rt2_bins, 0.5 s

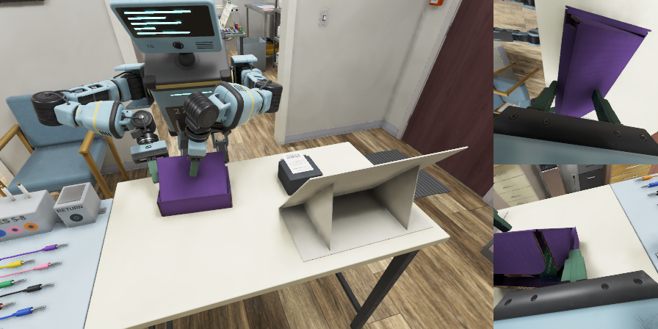R 563 -130 86, 81 15 -57, 18 -98 0, 0. L 573 0 139, -17 -25 -95, 98 0 -17, 65. Base. Camera 1200 84 618, -77 11 -62, 16 99 -2

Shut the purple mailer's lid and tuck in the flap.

0 129 129 115 128 128 127 255 117 128 107 128 74 129 114 128 128 128
